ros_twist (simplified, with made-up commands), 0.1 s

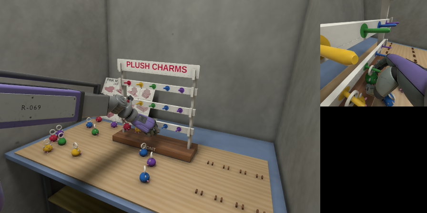R 767 -43 109, 54 13 -83, 22 -98 -1, 38, tips 14 21 122, 23 75 123, 6 74 123, -8 30 76, -18 31 68. Base. Camera 16 -500 515, 84 46 -30, 49 -87 4

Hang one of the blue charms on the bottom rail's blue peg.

twist: {linear: {x: 0.000, y: 0.000, z: 0.000}, angular: {x: 0.00, y: 0.00, z: 0.00}}
gripper: {position: 0.042}
thumb: {thumb_x: 0.000, thumb_y: 0.000, thumb_z: 0.000}
index: {index_x: 0.003, index_y: 0.011, index_z: 0.000}
middle: {middle_x: 0.000, middle_y: 0.000, middle_z: 0.000}
ring: {ring_x: 0.000, ring_y: 0.000, ring_z: 0.000}
little: {little_x: -0.002, little_y: 0.008, little_z: 0.012}
cmd_vel: {linear: {x: 0.000, y: 0.000}, angular: {z: 0.00}}
